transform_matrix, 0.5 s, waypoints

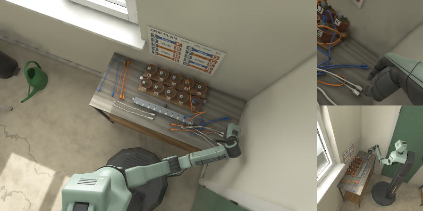R 564 -466 86, 0 0 -100, 100 -7 0, 10, tips 20 36 148, 21 76 150, 8 52 89, -13 48 80. Base. Camera 231 -148 1519, 22 10 -97, 38 -92 0
matrix: 0.072 0.997 0.003 0.564 0.997 -0.072 -0.004 -0.466 -0.003 0.003 -1.000 0.086; gripper: 0.010; thumb: 0.020 0.036 0.148; index: 0.021 0.076 0.150; middle: 0.008 0.052 0.089; ring: -0.013 0.048 0.080
base: 0.000 0.000 0.000

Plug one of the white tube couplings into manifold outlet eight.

matrix: 0.072 0.997 0.002 0.587 0.997 -0.072 -0.003 -0.448 -0.003 0.002 -1.000 0.044
